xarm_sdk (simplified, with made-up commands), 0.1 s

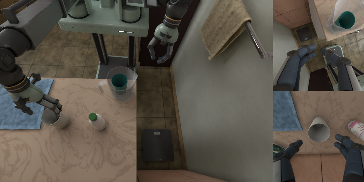R 762 -107 155, 24 2 -97, -9 100 0, 88, tips 0 -53 145, 12 52 147, -12 52 147. L 496 326 203, 25 -15 -96, -33 -94 6, 13, tips 0 15 145, 12 -14 147, -12 -15 147. Camera 894 235 668, -44 2 -90, -6 100 5
right.set_servo_cartesian([762.3, -106.9, 154.6, -179.9, 14.1, -174.8])
right.set_gripper_position(592)
right.move_thumb(0.0, -52.9, 145.4)
right.move_index(11.5, 52.1, 146.9)
right.move_middle(-11.5, 52.1, 146.9)
left.set_servo_cartesian([496.5, 326.3, 202.8, 176.5, -16.6, -18.6])
left.set_gripper_position(86)
left.move_thumb(0.0, 15.4, 145.3)
left.move_index(11.5, -14.3, 147.1)
left.move_middle(-11.5, -14.8, 147.0)

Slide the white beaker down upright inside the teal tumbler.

right.set_servo_cartesian([761.5, -106.8, 140.8, -179.9, 14.1, -174.8])
right.set_gripper_position(571)
right.move_thumb(0.0, -47.9, 145.4)
right.move_index(11.5, 51.1, 146.9)
right.move_middle(-11.5, 51.1, 146.9)
left.set_gripper_position(84)
left.move_thumb(0.0, 15.5, 145.2)
left.move_index(11.5, -14.4, 147.1)
left.move_middle(-11.5, -14.9, 146.9)
